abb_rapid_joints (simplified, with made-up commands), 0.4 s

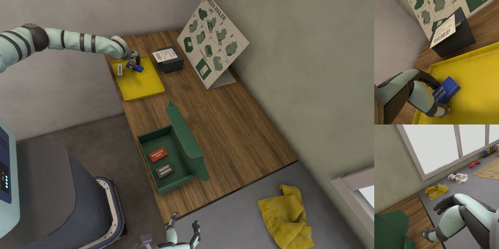R joints -1 59 1 139 43 -67 141, 456 -285 970, 59 65 -47, 67 -72 -16, 47, tips 13 10 104, 18 69 106, 3 69 105. L joints 33 66 -33 84 56 -75 91, 542 500 799, 0 0 -100, -73 -68 0, 47, tips 13 -10 105, 18 -70 105, 4 -70 105. Torso joints 229. Base. Camera 365 -293 1557, 32 41 -85, 90 -42 14
T_ROB_R: MoveAbsJ [-0.9,59.2,1.3,139.2,42.7,-66.9,140.6], v10, fine, tool0;
T_ROB_R: g_MoveTo 46.5;
T_ROB_R: Set_thumb [12.9,9.7,104.3];
T_ROB_R: Set_index [17.6,68.7,105.6];
T_ROB_R: Set_middle [3.1,68.9,105.4];
T_ROB_L: MoveAbsJ [32.8,66.1,-32.7,83.6,56.1,-75.2,91.1], v10, fine, tool0;
T_ROB_L: g_MoveTo 47.1;
T_ROB_L: Set_thumb [12.8,-10.2,104.6];
T_ROB_L: Set_index [17.6,-69.6,105.5];
T_ROB_L: Set_middle [3.8,-70.2,105.4];
Set_torso [228.7];
Set_base [0.0,0.0,0.0];

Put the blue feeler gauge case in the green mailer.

T_ROB_R: g_MoveTo 46.6;
T_ROB_R: Set_thumb [12.6,8.9,104.3];
T_ROB_R: Set_index [17.6,68.4,105.6];
T_ROB_R: Set_middle [3.1,68.5,105.3];
T_ROB_L: MoveAbsJ [32.7,65.9,-32.8,83.5,55.8,-74.9,91.1], v10, fine, tool0;
T_ROB_L: g_MoveTo 39.4;
T_ROB_L: Set_thumb [12.7,-13.9,104.5];
T_ROB_L: Set_index [17.8,-65.2,105.5];
T_ROB_L: Set_middle [3.8,-65.5,105.6];
Set_base [0.1,0.0,0.0];
